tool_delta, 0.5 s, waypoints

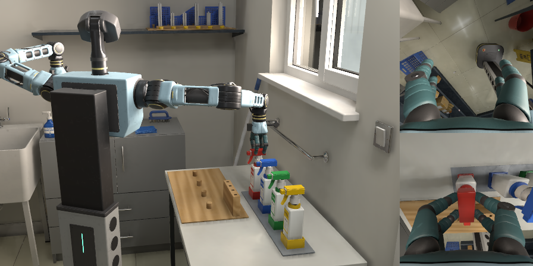R 258 608 1805, 2 100 -1, 14 -1 -99, 22, tips 19 -19 130, 19 19 131, -19 20 131, -19 -19 131. L -691 405 2080, 0 100 0, 95 0 -31, 112, tips 19 66 131, 19 -66 131, -19 -66 131, -19 66 131. Base. Camera 840, 0 28 96, 100 0 0

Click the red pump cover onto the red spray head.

R502499498500500500485t500532482i500453464m500453465r500546465 L503504499500500500500 B500500500
